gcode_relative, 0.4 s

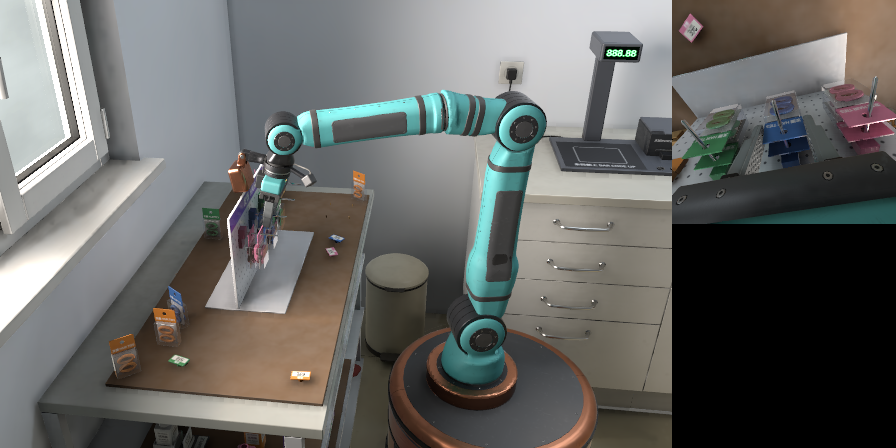R 585 177 1013, 21 2 -98, -10 99 0, 49. Camera 76 1535 1768, 21 -85 -48, -97 -24 -1

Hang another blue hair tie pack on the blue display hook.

G91 G1 X0.0 Y0.0 Z0.0 A0.0 B0.0 C0.0 S73.7
